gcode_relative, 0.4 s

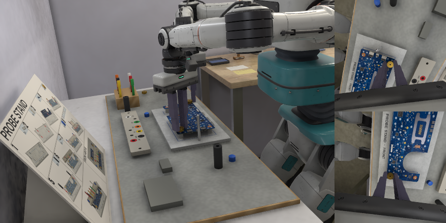R 374 -130 63, 0 0 -100, 100 7 0, 20. L 443 105 65, 0 0 -100, 84 54 0, 20. Base. Camera 550 1031 461, -7 -93 -35, -99 11 -9

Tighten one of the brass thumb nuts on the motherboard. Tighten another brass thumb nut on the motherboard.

T1 G91 G1 X0.0 Y0.0 Z0.0 A0.0 B0.0 C0.0 S35.4
T2 G91 G1 X0.0 Y0.0 Z0.0 A0.0 B0.0 C0.0 S35.4
